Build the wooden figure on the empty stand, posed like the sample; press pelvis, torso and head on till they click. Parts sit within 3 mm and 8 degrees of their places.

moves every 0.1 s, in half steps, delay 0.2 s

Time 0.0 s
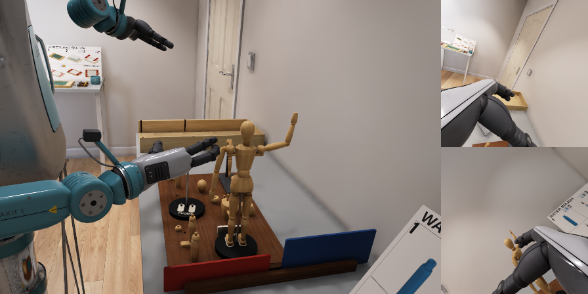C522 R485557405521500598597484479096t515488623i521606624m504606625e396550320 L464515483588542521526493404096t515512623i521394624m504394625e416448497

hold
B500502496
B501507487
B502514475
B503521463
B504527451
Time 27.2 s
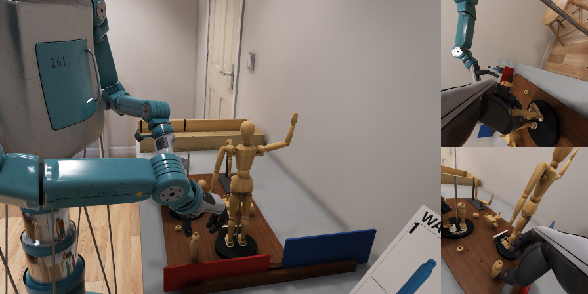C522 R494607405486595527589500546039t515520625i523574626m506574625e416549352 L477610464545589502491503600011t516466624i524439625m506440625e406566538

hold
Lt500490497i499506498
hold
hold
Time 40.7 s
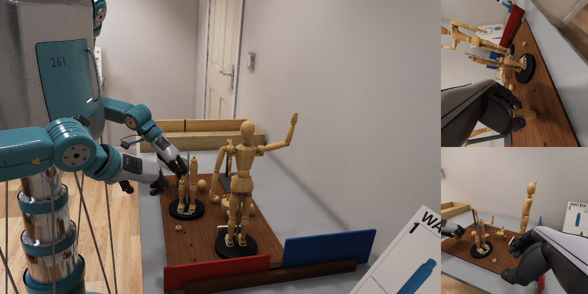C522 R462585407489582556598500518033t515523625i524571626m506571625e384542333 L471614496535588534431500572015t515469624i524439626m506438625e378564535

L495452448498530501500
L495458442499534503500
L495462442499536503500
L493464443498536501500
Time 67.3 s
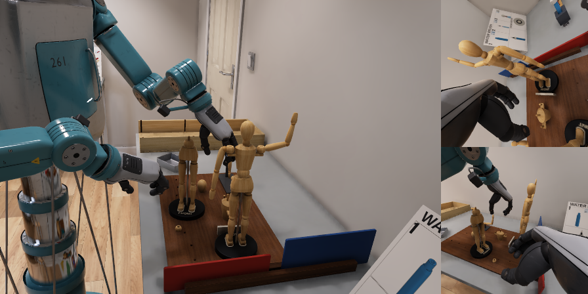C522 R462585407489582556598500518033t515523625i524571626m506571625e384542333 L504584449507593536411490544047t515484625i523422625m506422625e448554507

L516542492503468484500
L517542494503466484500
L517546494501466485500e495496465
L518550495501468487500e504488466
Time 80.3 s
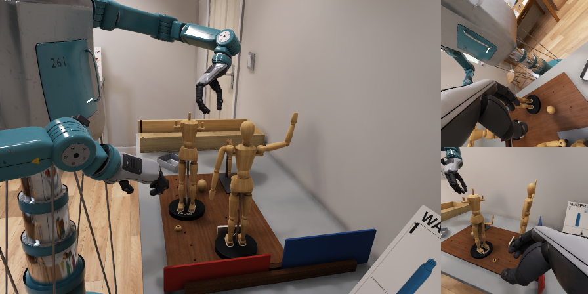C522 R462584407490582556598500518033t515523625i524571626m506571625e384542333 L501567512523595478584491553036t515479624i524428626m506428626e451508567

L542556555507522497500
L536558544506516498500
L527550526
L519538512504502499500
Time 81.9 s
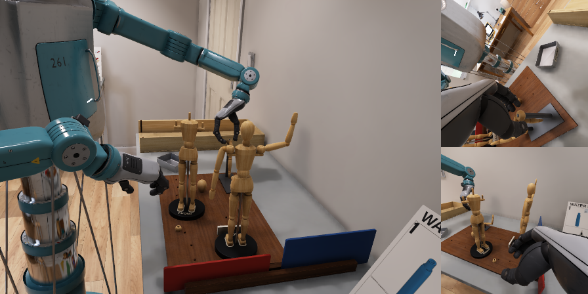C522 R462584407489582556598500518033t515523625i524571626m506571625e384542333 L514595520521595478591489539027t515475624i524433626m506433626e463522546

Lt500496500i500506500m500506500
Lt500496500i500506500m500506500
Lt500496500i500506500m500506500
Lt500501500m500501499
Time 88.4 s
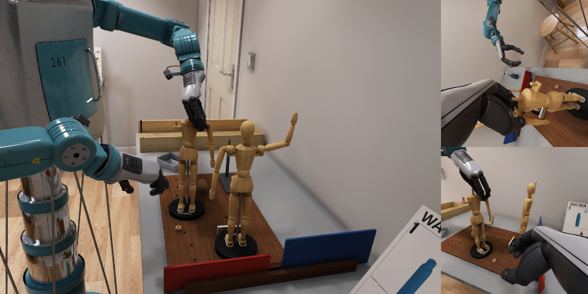C522 R462584407489582556598500518033t515523625i524571626m506571625e384542333 L492563462542591501512494599010t516468624i524441626m506443625e461511555

L502500499501514504500
L503500501500516504500
L501500502500514504500
hold
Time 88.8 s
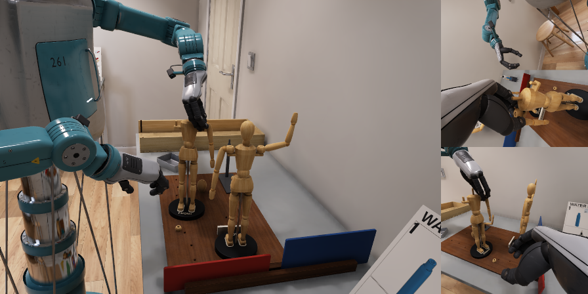C522 R462584407489582556598500518033t515523625i524571626m506571625e384542333 L492563462539592497521494598011t516468624i524441626m506443625e461510555

L500500500501502502500
Lt500489497
Lt500488496i498510496
Lt500491498i499507498
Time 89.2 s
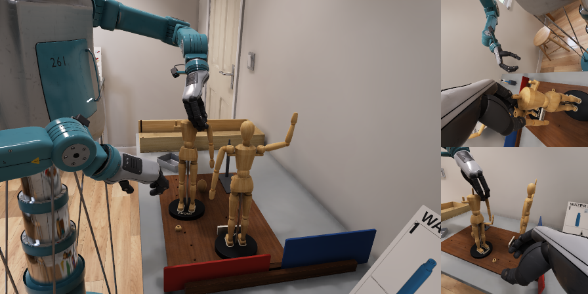C522 R462584407489582556598500518033t515523625i524571626m506571625e384542333 L492563462538592496523494597011t516468624i524441626m506443625e461510555

Lt500497500i500502500m500501500
Lt500501500i500499500m500499500
Lt500501500i500499500m500498500
Lt500502500i500498500m500498500
Lt500502500i500498500m500497500
Lt500506500i500492499m500492500
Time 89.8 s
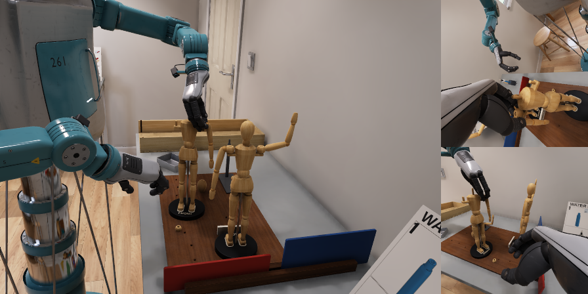C522 R462584407489582556598500518033t515523625i524571626m506571625e384542333 L492563462538592496523494597015t516470624i524439626m506442625e461510555

Lt500506500m500491500
Lt500503500
hold
hold
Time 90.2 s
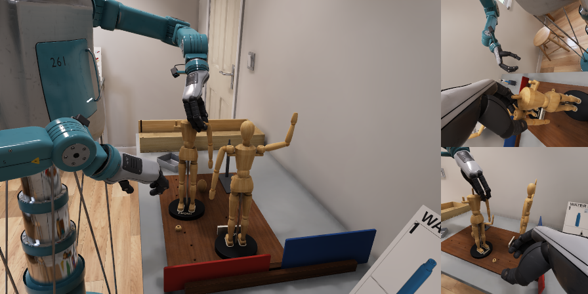C522 R462584407489582556598500518033t515523625i524571626m506571625e384542333 L492563462538592496523494597029t516475624i524431625m506432625e461510555

Lm501499500
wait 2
L495486498t499503500i500497500m500496500
L492466497
L493446505496492501500
L496438519495482504500
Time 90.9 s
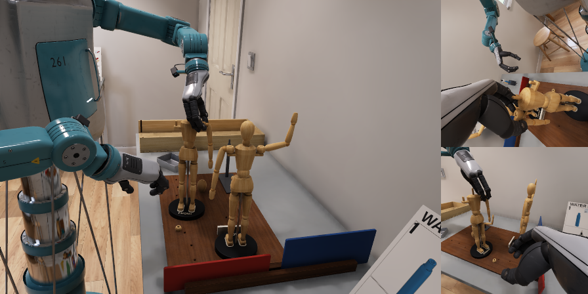C522 R462584407489582556598500518033t515523625i524571626m506571625e384542333 L491560462538592496523494597034t515477624i524429625m507428625e462508555

L510456537491474505500t500501500
L522486547490468508500
L527508548488466509500
L526518541488466509500
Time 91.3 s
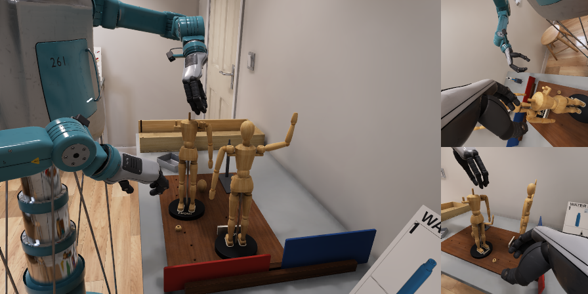C522 R462584407490582556598500518033t515523625i524571626m506571625e384542333 L492551467536593497509500600035t515478624i524428625m507427625e457505561

L524524536489466506500
L524528534489464506500
L522528530488464509500
L521528528488466509500
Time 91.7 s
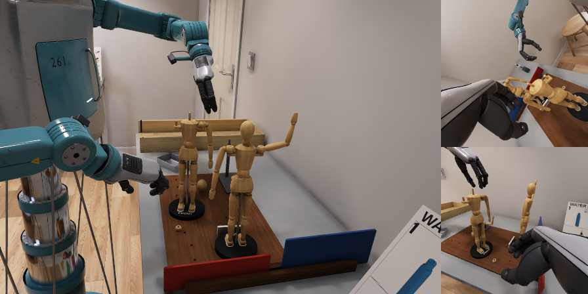C522 R462584407489582556598500518033t515523625i524571626m506571625e383542333 L497555476531595498483508598036t515479624i524428625m507427625e451508567

L518530525489466506500
L517532523489466506500e486510509
L517532521489466506500
L517532521490464508500
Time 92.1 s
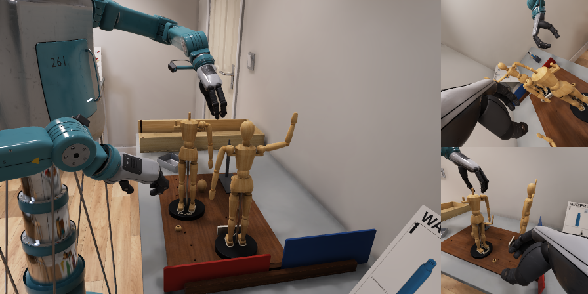C522 R462585407489582556598500518033t515523625i524571626m506571625e384542333 L502563482525597497454514588036t515479624i524428625m507427625e447510569

L517532521488464509500
L517532521488466507500
L517534521489466506500
L516534520489464506500
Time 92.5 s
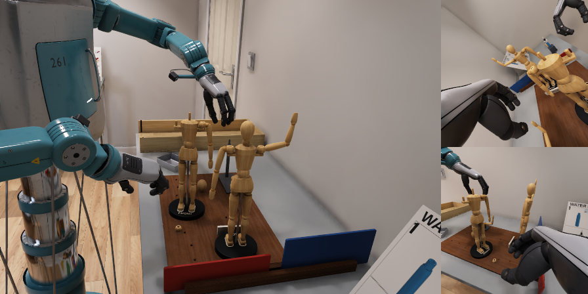C522 R462584407489582556598500518033t515523625i524571626m506571625e384542333 L505569486521598495435517574036t515479624i524428625m507427625e445515570

L515534518488464509500
L513534518488466509500
L514536520489466506500
L517538521489464506500
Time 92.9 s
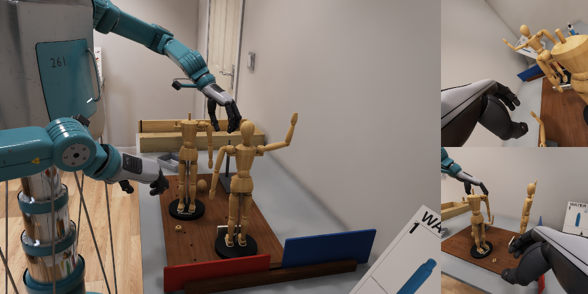C522 R462584407489582556598500518033t515523625i524571626m506571625e384542333 L508577491516598491415518550036t515479624i524428625m507427625e444520569

L516538520490464508500
L514540520490466508500
L515542522489466506500
L515544522488466507500
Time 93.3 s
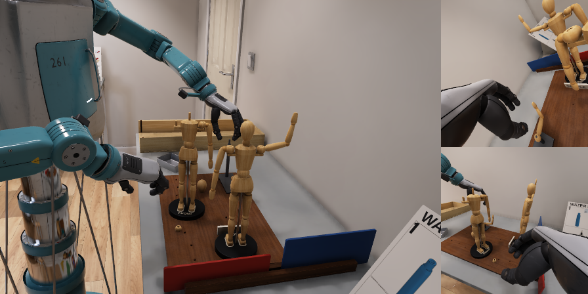C522 R462584407489582556598500518033t515523625i524571626m506571625e384542333 L512585495513598487404516524036t515479624i524428625m507427625e442526567

L517548523488466507500
L517552521490466508500e502524482
L515554518492470507500
L514552514493476505500
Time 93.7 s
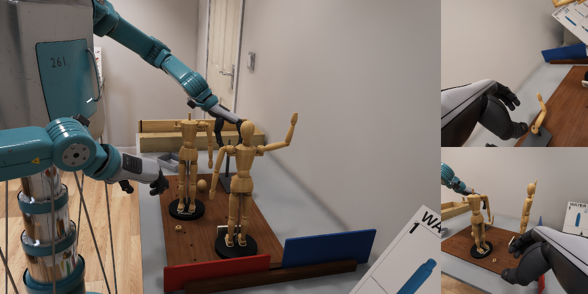C522 R462584407490582556598500518033t515523625i524571626m506571625e384542333 L515596500511598482401511498036t515479624i524428625m507427625e442532564

L509546507496486501500
L505536502
L502522499
L500508500500500500500
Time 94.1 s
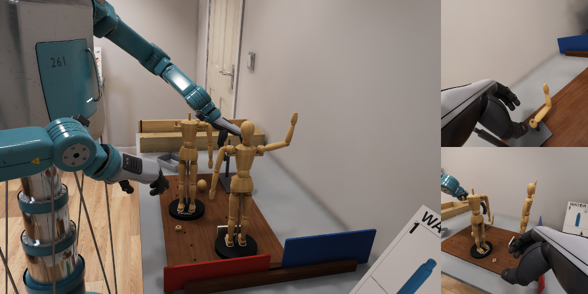C522 R462585407489582556598500518033t515523625i524571626m506571625e384542333 L517605502511597480401509486036t515479624i524428625m507427625e442537560

L500500500
hold
L500504500
L504524494
L507546489500498500500
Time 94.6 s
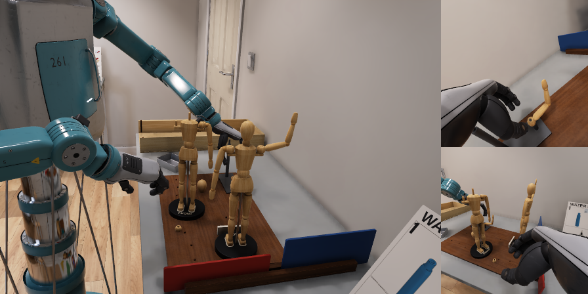C522 R462584407489582556598500518033t515523625i524571626m506571625e384542333 L517607502511597480401509486036t515479624i524428625m507427625e441537560

L507552489
L505548490t500497500i500502500m500503500
L503536492t500495500i500504500m500505500
L504524494t500495500i500504500m500505500
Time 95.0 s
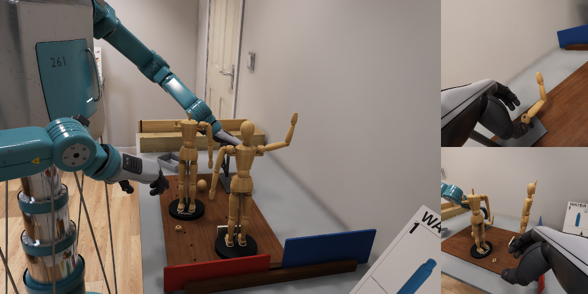C522 R462585407489582556598500518033t515523625i524571626m506571625e384542333 L519617499511597480401508486035t515478624i524428625m507428625e442543554

L501512497t500496500i500504500m500505500
L500504500t500496500i500504500m500505500
Lt500496500i500504500m500505500
Lt500496500i500504500m500505500
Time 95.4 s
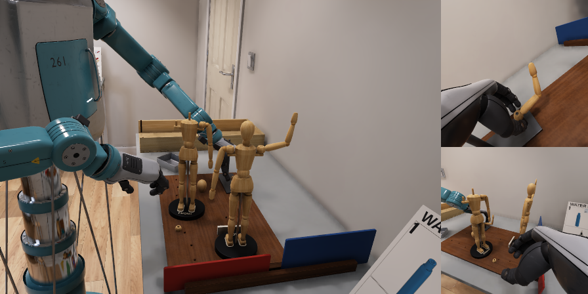C522 R462584407489582556598500518033t515523625i524571626m506571625e384542333 L519620499511597480401509486024t515473624i524433625m507434625e442545551

Lt500496500i500504500m500505500
Lt500501500i500504500m500505500
Li500505500m500501500
Li500505500m500499500
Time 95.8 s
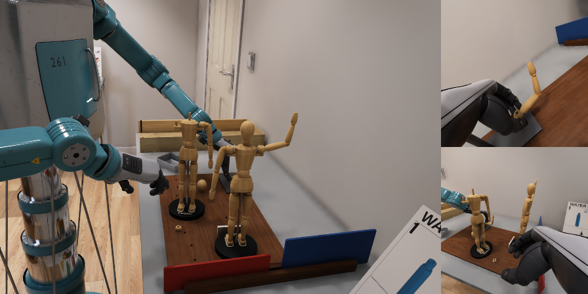C522 R462584407489582556598500518033t515523625i524571626m506571625e384542333 L519620499512597480401509485016t515470625i524439625m507440626e442545551

Lt500496499i499500500m500502499
Lt501490498i499502499m500506498
L500498500t501491498
L500482500t500491498i499504498
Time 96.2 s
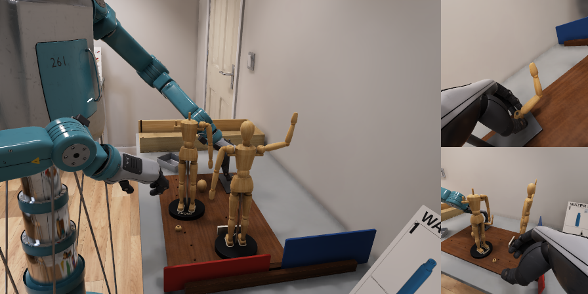C522 R462584407489582556598500518033t515523625i524571626m506571625e384542333 L519620499512597480401509485014t515470624i524440626m507441625e442545551

L499462498t500490497i499505498e505478519
L495450498500506500500t500489497m499506497
L489446493500512500500
L477442491500522500500
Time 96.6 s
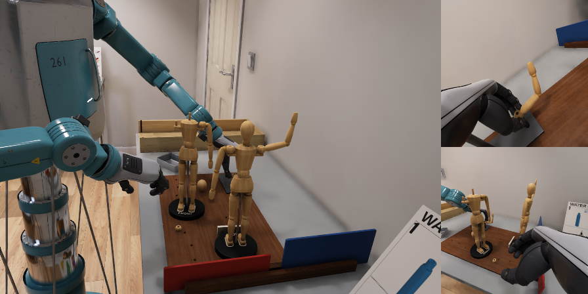C522 R462584407489582556598500518033t515523625i524571626m506571625e384542333 L519615498512597480401509486013t515469624i524441625m507441626e443541555

L468438489500530500500
L463440488499534503500t501489497
L463444488499536503500t501487496i499506498
L466448489498536501500t501485496m500507497
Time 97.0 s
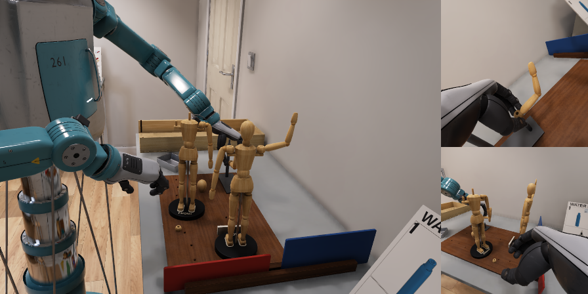C522 R462584407489582556598500518033t515523625i524571626m506571625e384542333 L513602497508597478400509503013t515469624i524441625m506442625e442533563

L466452489498536501500t501485495i499507498
L468452489499538503500
L468454489501538502500
L470456488500536500500
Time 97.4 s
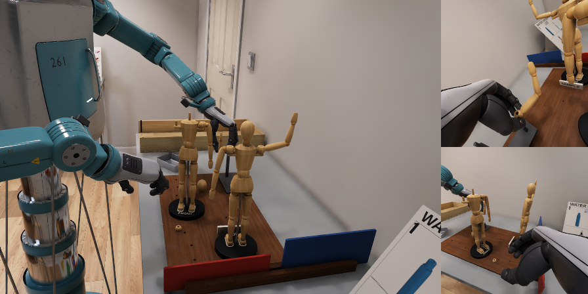C522 R462584407489582556598500518033t515523625i524571626m506571625e384542333 L506591494501597476405509530012t515469624i524441625m507441625e441523570

L472458487499536503500
L473458485499538503500e511458507
L473458485501538502500
L475458484501536502500
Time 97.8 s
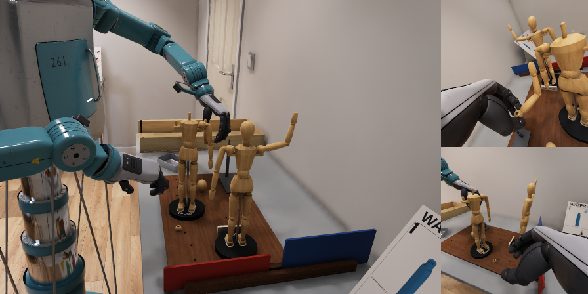C522 R462584407489582556598500518033t515523625i524571626m506571625e384542333 L499582492494597477416508554012t515469624i524441625m507441625e442514573

L474458482499536503500
L473458480499536503500
L473458478500538500500
L474458476500538500500t500488497i499506498
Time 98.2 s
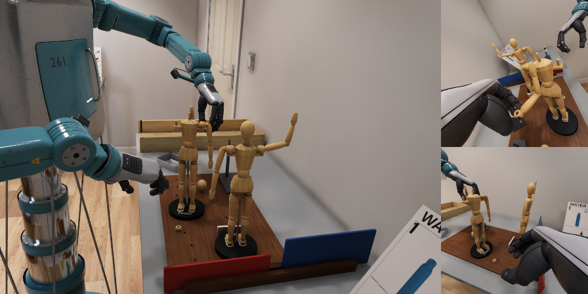C522 R462584407489582556598500518033t515523625i524571626m506571625e384542333 L492572488487597480437507577012t515469624i524441625m507441625e443510573

L473458474501536502500t500486496m499507497
L472458470501536502500t500488496
L469456469499536503500t500489497i499505498m499506498
L468454465499536503500t500490497i499504498m500505498
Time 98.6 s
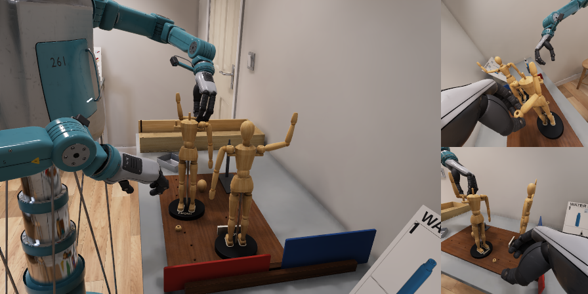C522 R462584407489582556598500518033t515523625i524571626m506571625e383542333 L486562482482597485460507591012t515469624i524441625m506442625e447508571

L466452461501536502500t501488497i499505499m500506498
L464456451500536500500t501490497i499504499m500505498
L466466444500536500500e544494458
L474488442501532502500e547500448
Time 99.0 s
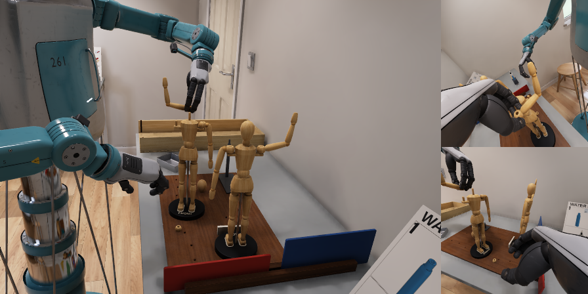C522 R462584407489582556598500518033t515523625i524571626m506571625e383542333 L478552474478597490486507599013t515469624i524441625m507441625e453507565

L484512446501526502500e540512448
L494530466499518503500e524518463
L499534485498512501500
L499526498
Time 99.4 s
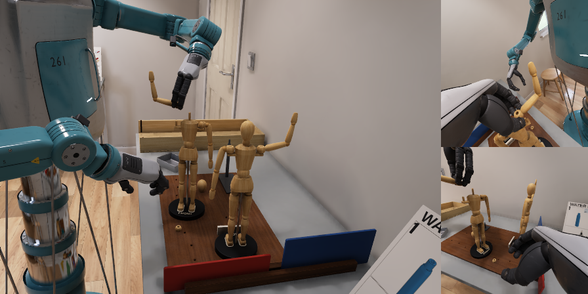C522 R462585407489582556598500518033t515523625i524571626m506571625e383542333 L474553464476597495505506600013t515469624i524441625m507441625e461509555

L498516501
L500508500
L502502499
hold
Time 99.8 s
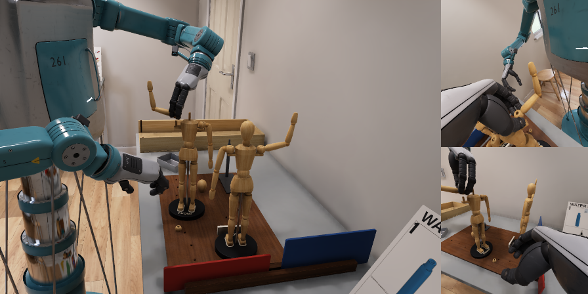C522 R462584407489582556598500518033t515523625i524571626m506571625e383542333 L474558463475597495508507599013t515469624i524441625m507441625e461511554

hold
hold
L499500503500502500500
L499502503
L499506503
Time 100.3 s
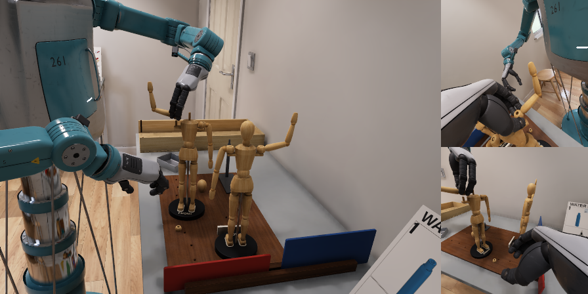C522 R462584407489582556598500518033t515523625i524571626m506571625e383542333 L474558463475597495509507599013t515469624i524441625m507441625e461511554

L499508503500502500500
L500508500
L500508500
L500508500498502501500
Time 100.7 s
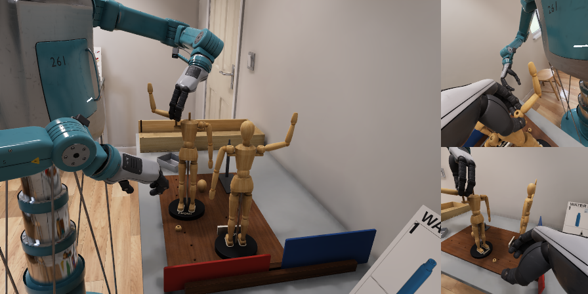C522 R462584407489582556598500518033t515523625i524571626m506571625e383542333 L474559463475597496510507599013t515469624i524441625m507441625e461512554

L500508500
hold
L500502500
hold
